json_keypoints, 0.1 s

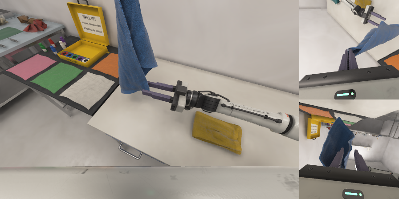R 455 10 999, 31 95 0, -95 31 0, 40. L 501 59 1378, 30 -71 -63, -11 63 -77, 3. Base. Head 0 54. Camera 143 0 1351, 58 0 -81, 0 -100 0
{"right": {"points": [418.6, -103.9, 999.6, 484.0, 1.1, 999.4, 426.6, 19.6, 999.3]}, "left": {"points": [464.9, 144.5, 1453.9, 500.3, 66.2, 1369.4, 502.7, 51.7, 1386.9]}, "base": [0.0, 0.0, 0.000], "head": [-0.002, 0.950]}

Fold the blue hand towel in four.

{"right": {"points": [418.7, -103.8, 999.6, 465.0, 7.3, 999.4, 445.7, 13.5, 999.3]}, "left": {"points": [464.8, 144.6, 1454.0, 500.3, 65.4, 1370.6, 502.4, 52.7, 1386.0]}, "base": [-0.3, 0.0, 0.000], "head": [0.001, 0.950]}
